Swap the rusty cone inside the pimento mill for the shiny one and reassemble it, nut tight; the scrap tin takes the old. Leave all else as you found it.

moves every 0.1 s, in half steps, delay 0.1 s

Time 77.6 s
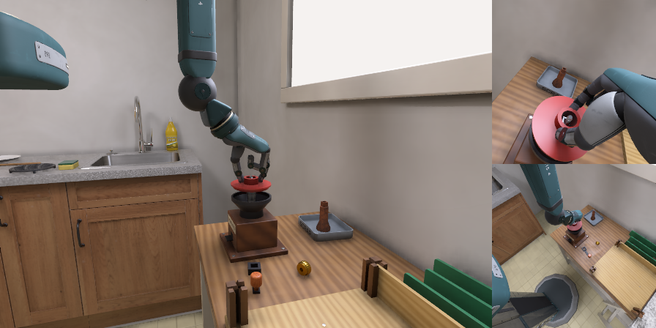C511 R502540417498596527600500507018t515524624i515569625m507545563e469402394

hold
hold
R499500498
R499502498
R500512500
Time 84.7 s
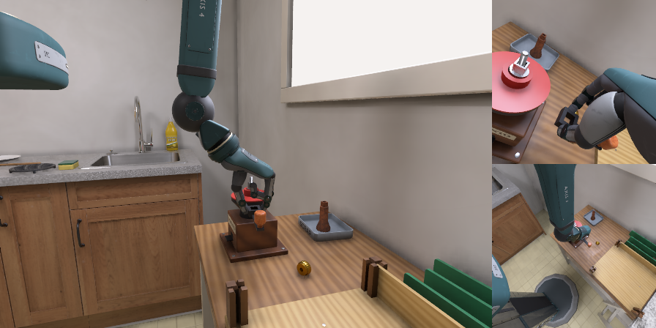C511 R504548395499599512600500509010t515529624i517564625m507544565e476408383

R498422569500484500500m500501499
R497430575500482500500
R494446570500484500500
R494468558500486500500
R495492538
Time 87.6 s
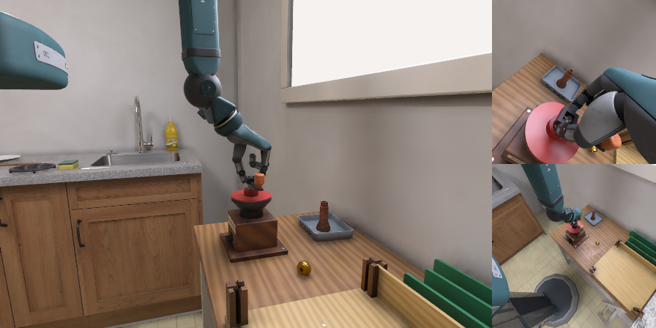C511 R503539417497599515597500523011t518529624i517564625m507545563e468401394

R496508499498496500500
R496508501489484495500
R496508499492490498500
R497508495501504502500
R497508493507514504500
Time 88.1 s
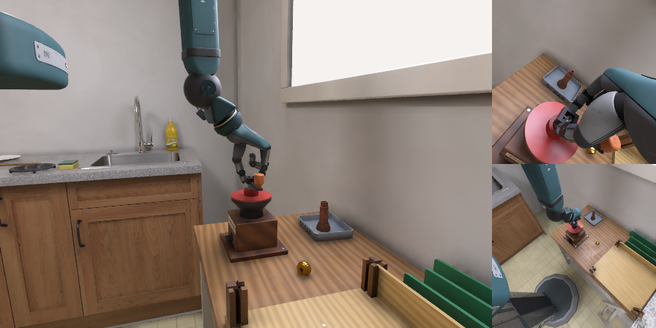C511 R503539417497599512596499527011t518529624i516564625m507545563e468401395

R499508494507512504500
R500508498498498500500t501529489
R500508500488484497500
R500508500492490498500
R500508500501504502500
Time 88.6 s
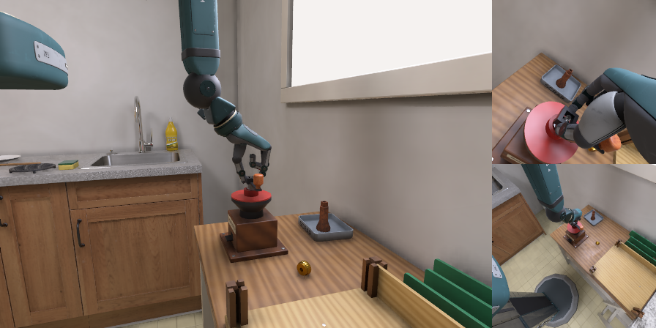C511 R503539417497599513597499525011t519529624i516564625m507545563e468401394

hold
R498508500502502500500
hold
hold
hold
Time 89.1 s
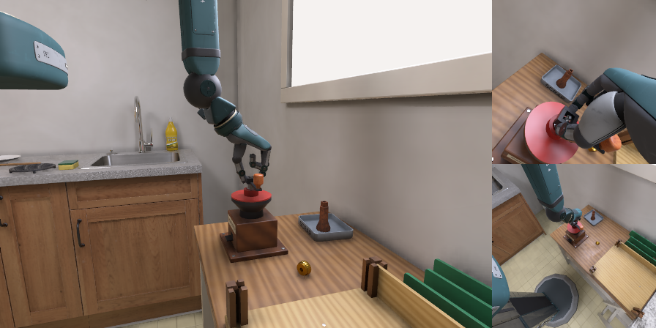C511 R503539417497599515597500524011t518529624i516564625m507545563e468401394

R500508500500502502500t500529489i505470487
R500508500503506503500
R498508501505508503500
R496508501498496500500
R494508501489482495500
R494508499493490496500
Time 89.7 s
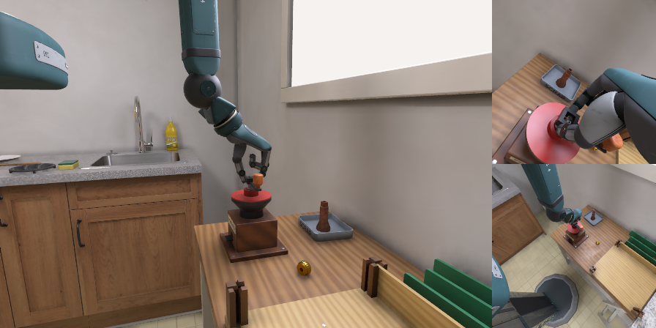C511 R503539417496599516598500522011t516529624i515564625m507545563e468401395

R495508495501506502500
R498508491509514506500
R500508492507512504500
R502502499499498498500
R504500501489484495500
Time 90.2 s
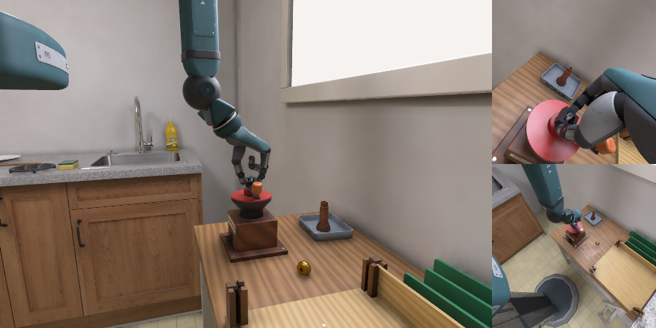C511 R502541417496598517598501520011t517529624i515564625m507545563e468401394

R504500501492488498500
R504498501502502500500t500529488i506470486
R500498500
R498500500502504500500
R498500500
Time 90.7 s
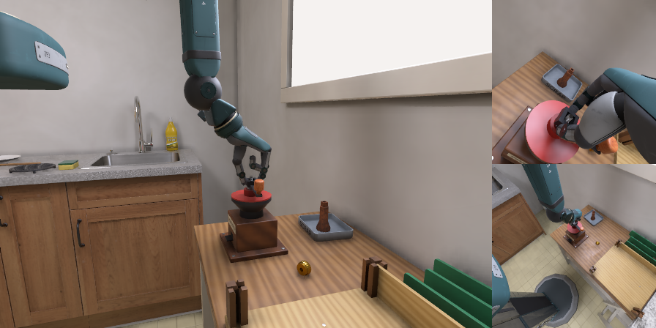C511 R503541417497599514597500524011t516529624i515564625m507545563e468401395

hold
hold
R500506498
R500512498
R500512498
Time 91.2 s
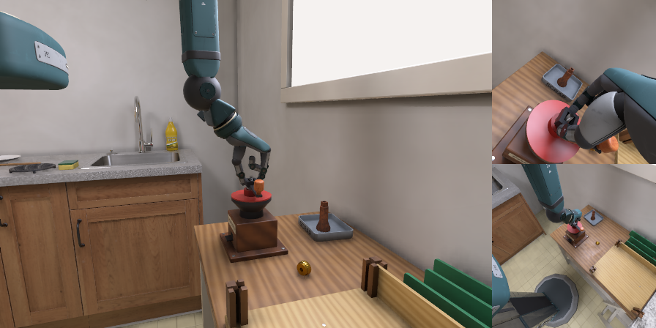C511 R503541417497599515597500523011t516529624i515564625m507545563e469402395

hold
R499502498
hold
Rt500523493i504477491
Rt500508498i501492498
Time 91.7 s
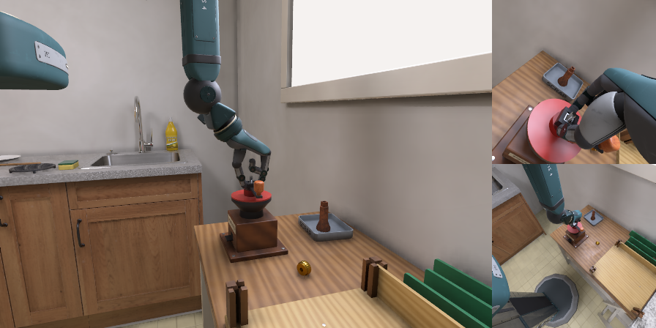C511 R503542417497599515597500523011t516529624i515564625m507545563e469403395

Rt500499500i500501500
Rt500497500i500503500
Rt500495500i500504500
Rt499489500i500511500m500499505
R500500500500500500500t499491500m500499506
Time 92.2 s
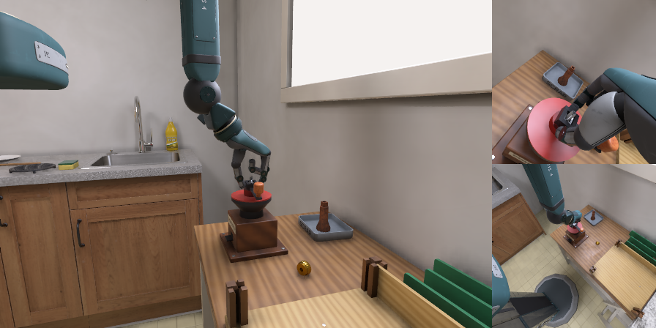C511 R503543417496599515597500523018t516524624i515568625m507545563e469403395

Rt499495500i500506500m500500506
Rm499500506
Rm499500505
R500496500
R500478500m500500502
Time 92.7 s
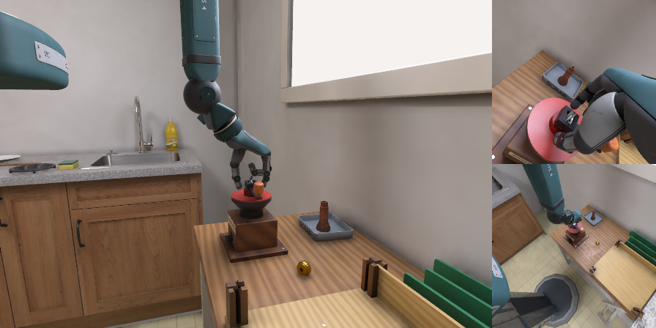C511 R503543417496599515597500523028t515517624i515577625m506544572e469403395

R503458497498498500500
R514446485493492496500
R527446472485486492500
R540460460480480487500
R546478451475478486500
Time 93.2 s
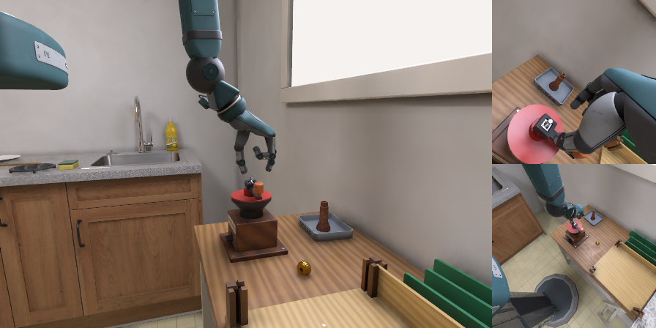C511 R507531413500600507595498530028t515517624i515577625m506544574e465394391

R545500447472476487500
R544516445472476487500
R542538442472476487500
R539558439472478487500
R533580446476480490500
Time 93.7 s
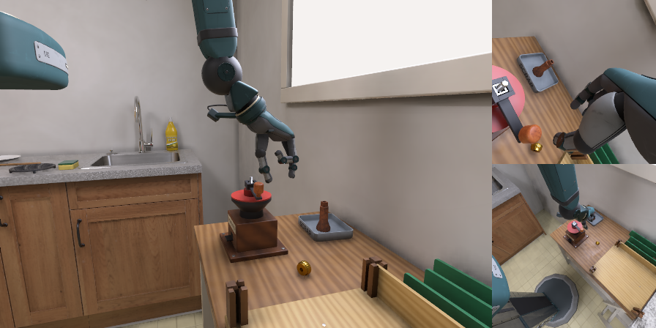C511 R519535398513598484586497551028t515517624i515577625m506544574e469396384

R527596457480484491500
R518604469487490493500
R509602480491494496500
R503584488
R501562494
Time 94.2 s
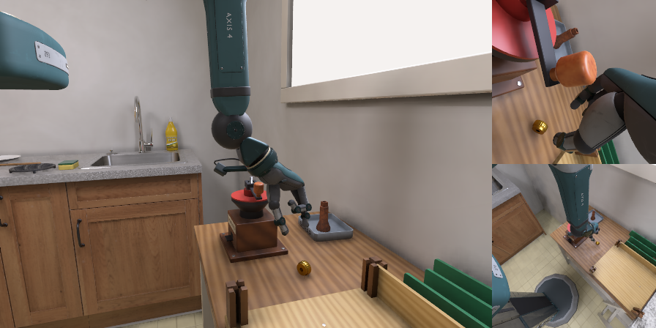C511 R524560389521594472580500560028t515517624i515577625m506544574e480420381

R500534498
hold
R498500501
R498500501
hold
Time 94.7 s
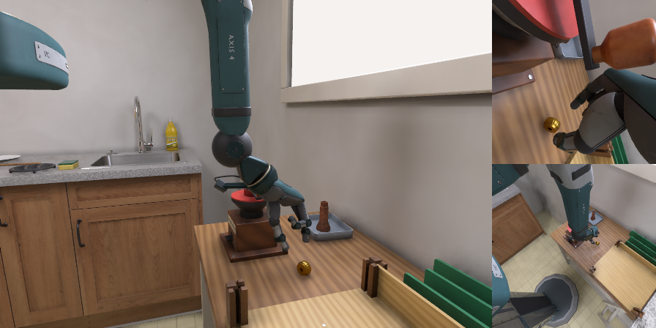C511 R524566388521594472580500560028t515517624i515577625m506544574e482428381

hold
hold
R500500502
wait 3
R505512489500502500500
R511524478500504500500
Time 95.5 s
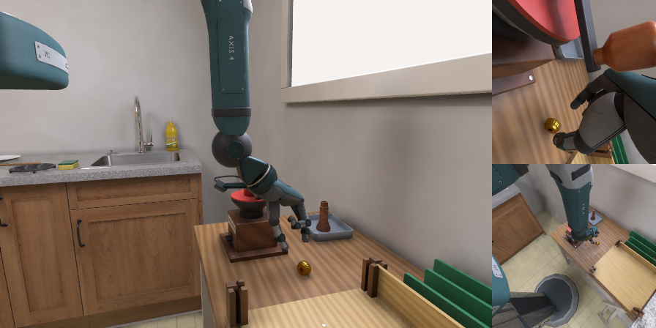C511 R524566389521594472580500560028t515517624i515577625m506544574e482428381

R511534480500504500500
R507538487
R502534492500502500500
R499524496
R495510497
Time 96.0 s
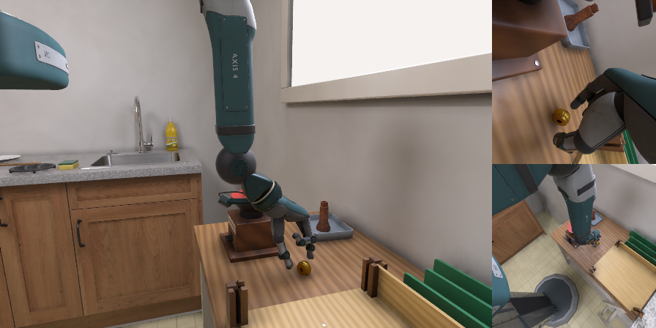C511 R526574385520594471582500558028t515517624i515577625m506544574e484436378

R491500494
R490496491500502500500
R490496489
R488496489500502500500
R488496491
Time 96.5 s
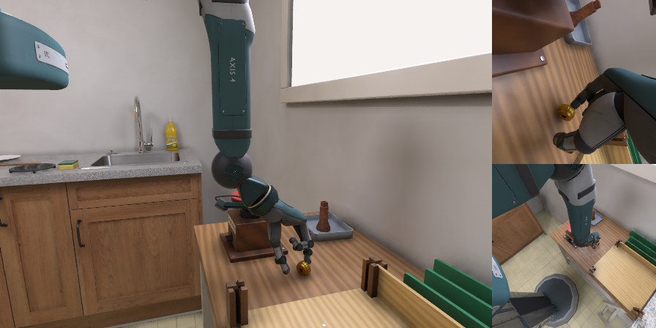C511 R524575383520594471582500557028t515517624i515577625m506544574e484437377

R488496491
R488498491500502500500
hold
hold
R500500498
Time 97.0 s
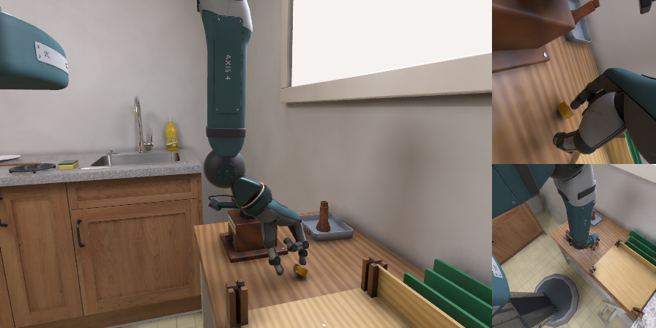C511 R521575381520594471583500556028t515517624i515577625m506544574e484436376

hold
hold
hold
R511502507t500503500i500497500
R520506511500498500500t501512499i501489499m500500498
R517514508t501505500i501495500m500499500
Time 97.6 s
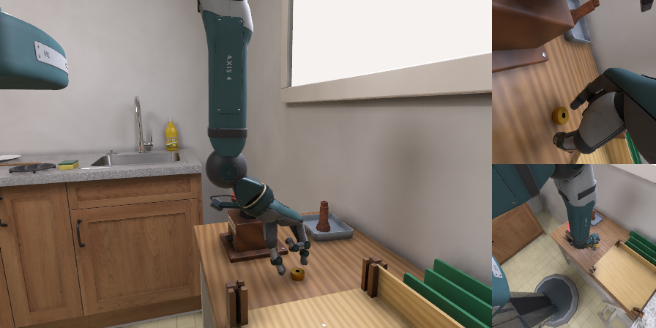C511 R523575382520594471583500556026t515519624i515575625m506544574e484436376

R507522504t500498500i500502500m500500501
R501522502
R501518502
hold
R500504500
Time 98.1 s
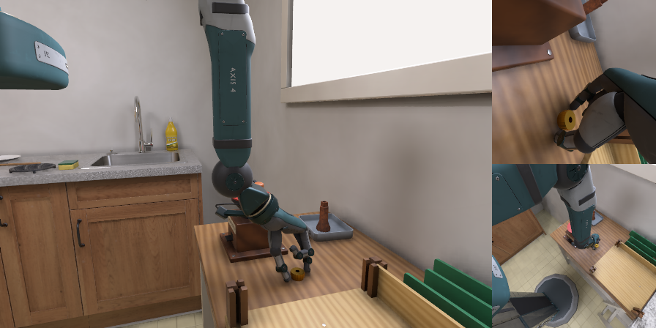C511 R524579382520594471583500556025t515519624i515574625m506544574e484441377

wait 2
Rt500504500i500496500
hold
Rt500504500i500496500
Rt500503500i500496500
Rt500503500i500495500
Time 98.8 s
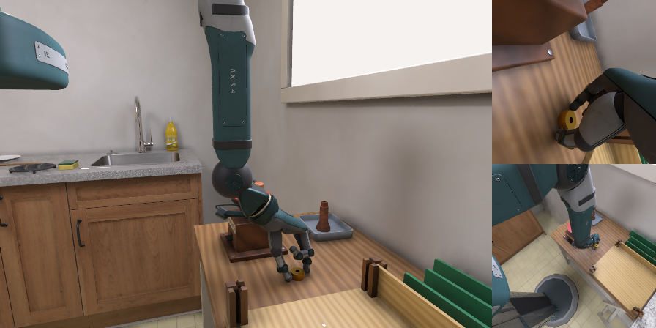C511 R524580383520594471583500556020t515523624i515572625m506544574e484441377

Rt500503500
Rt500503500i500495500
Rt500503500i500495500
Ri500494500
Rt500498501i501494500
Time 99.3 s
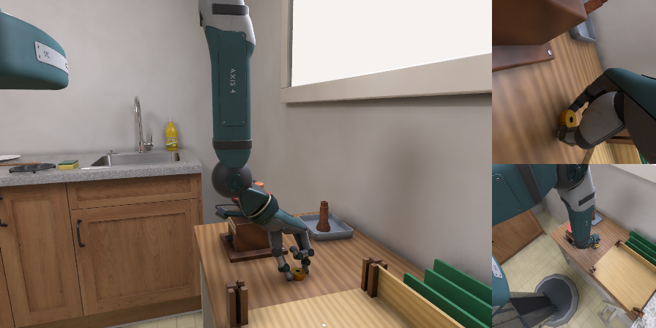C511 R524580383520594471583500556014t515527624i515568626m506544574e484441377

Rt500497500
Rt500506499i501491498m500500499
Rt501515496i502485495m500500497
Rt502521494i503481493
R500498500m500500497
R500486500t502520494i503481493m500500497
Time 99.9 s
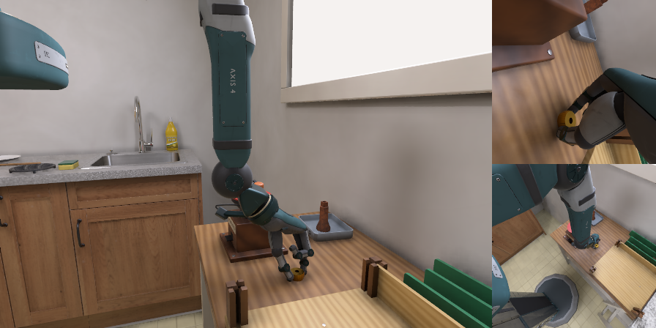C511 R524580383520594471583500556012t515527624i515563625m506544572e484441377

R500470500t501517496i502484495m500500497
R500448502t501511498i502490497m500500497
R499430504t500509498i501492498m500500497
R498412508500498500500m500500497
R495402511500496500500t501511497i502489497m500500497
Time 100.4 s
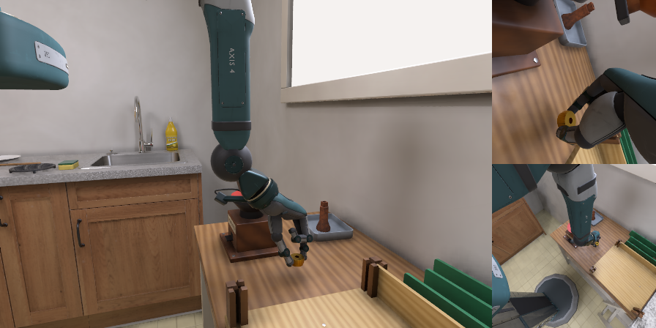C511 R524570383520594471582500557012t515527624i515564625m506544568e483431377

R492400517500496500500t501513497i502487496m500500497
R488402524500494500500t501515496i502485495m500500497
R484406533500492500500t501517495i502483494m500501498
R480410542500490502500t502519495i503482494
R475418552500486502500t502520494i503481493
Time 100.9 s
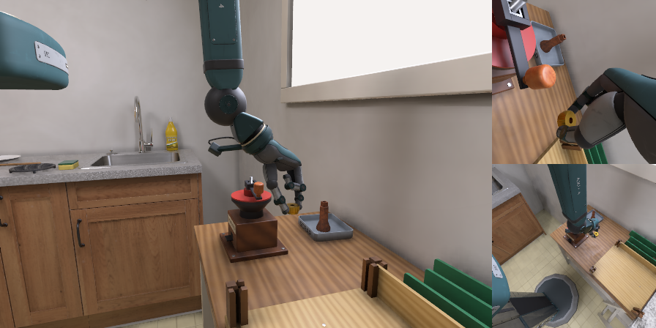C511 R522544389522594472580499561012t515527624i515563625m506544563e476407380

R467426560500484500500
R459440568500482500500
R451454575500480500500
R444472579500478500500
R443490575500478502500
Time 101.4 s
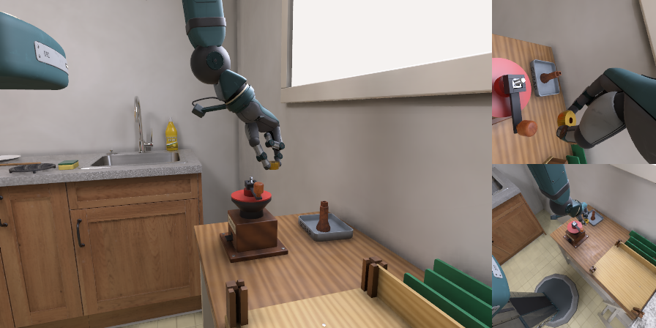C511 R512526405526593476569500572012t515527624i515563625m506545563e463390387

R453506561500482502500
R468516542502488500500
R482522523t501516496i503484495
R494524509t501510497i502490497
R500514502t500509498i501492498
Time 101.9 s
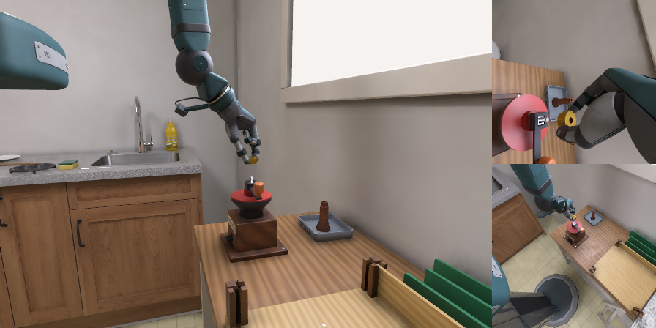C511 R502527417529594479559500581012t515527624i515563625m506545563e460390396

hold
hold
Rt501509498
R500502500
R501508502
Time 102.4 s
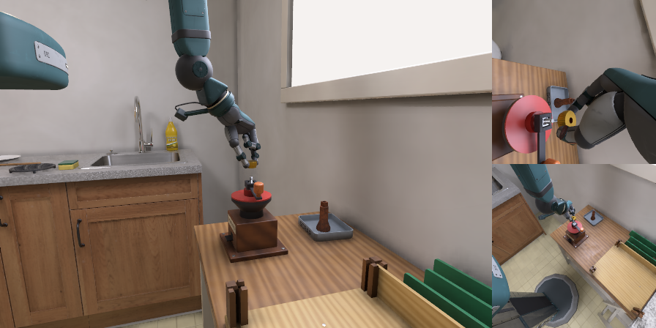C511 R502529418528594480559500581013t515527624i515564626m506545563e461392396

R503516503
R501520502
R500522500
R500520500
R500520500
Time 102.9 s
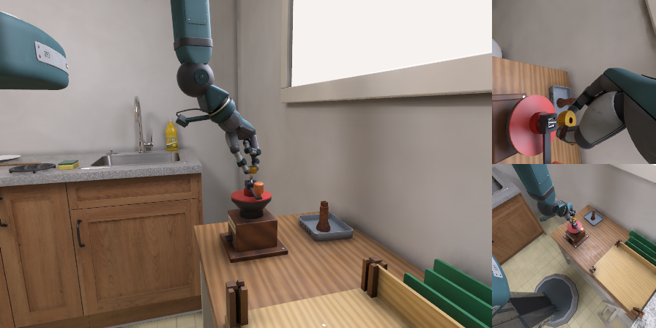C511 R502533418528594480559500581013t515527624i515564626m506545563e463396398

R500512500
Rt501510498i502490497
Rt502512497i502488496
Rt502514497i502486496
Rt503517496i503483495
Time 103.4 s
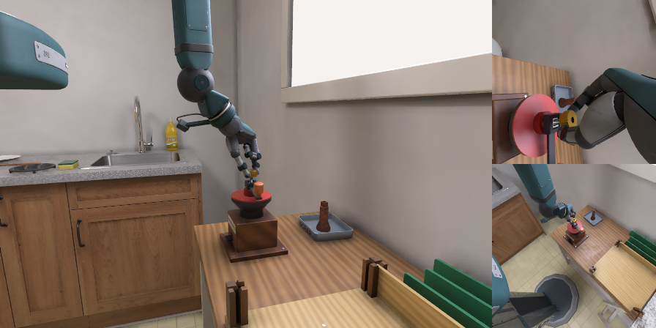C511 R502535418529594480559499581012t514527624i515564625m506545563e464398398

R499498498t503518495i503482494
R499492498t503519494i503480493
hold
R498496500t501513497i502486496
R498502500t501508498i502491497
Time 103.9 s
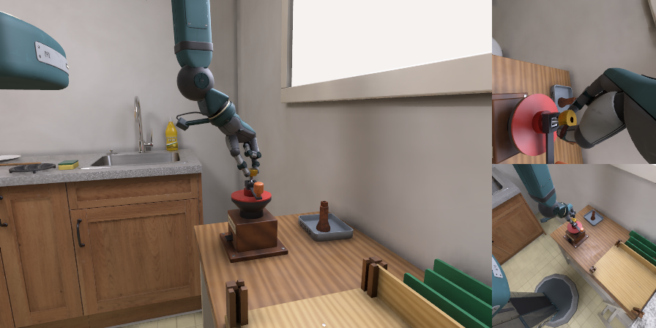C511 R502535418528594480559500581011t515528624i515564625m506545563e463397398

R500506500
R500508500
R500506498i501491498
hold
R500502500
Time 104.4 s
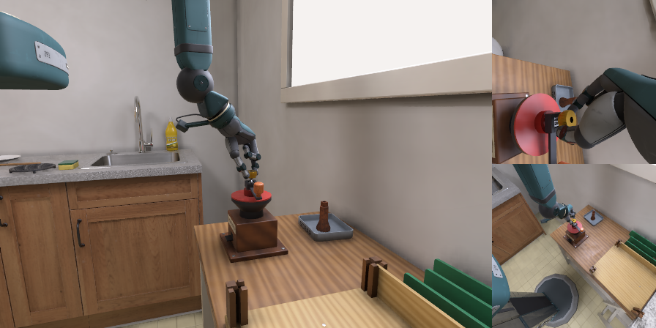C511 R502536418528594480559500581013t515527624i516564625m506545563e464398398

hold
R500500500
R500500500
R500508500
R500514500
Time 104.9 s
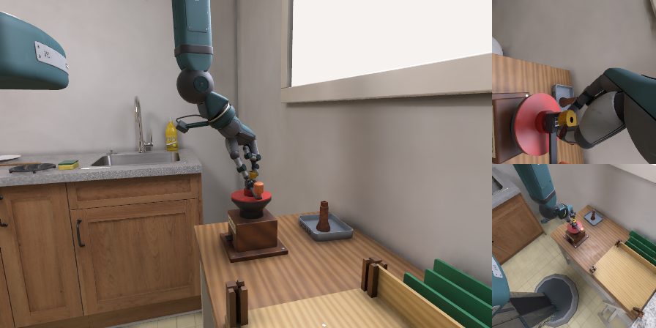C511 R502536418528594480559500581013t516527624i515564625m506545563e464398398

R500510498501504502500
R502502499504510507500
R502500499509518512500
R504500499511522513500
R505498497513526513500
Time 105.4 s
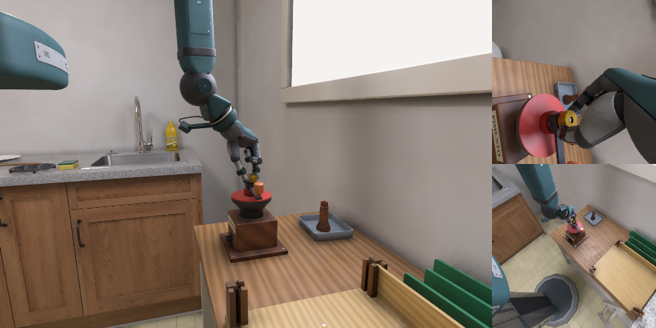C511 R502538418521596482566500575013t515527624i515564625m506545563e465399398

R503498497515528514500
R503500497515528514500
R503500497515528514500
R503500497516528512500
R503500497514526510500
